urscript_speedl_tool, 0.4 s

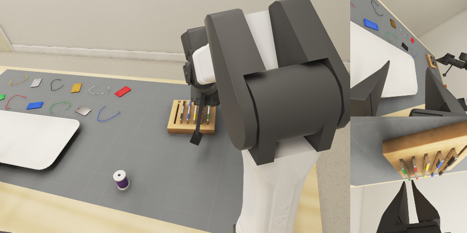R 36 472 534, 11 72 69, -99 0 16, 13. L -545 407 466, 69 30 66, 65 -65 -39, 75. Camera 527, -8 69 72, 99 11 0

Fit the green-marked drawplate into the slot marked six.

speedl(in_tool([0.036, 0.001, 0.025, -0.01, 0.02, 0.00]), a=5) # right
rq_move(211) # right
speedl(in_tool([0.000, 0.000, 0.000, 0.00, 0.00, 0.00]), a=5) # left
rq_move(0) # left
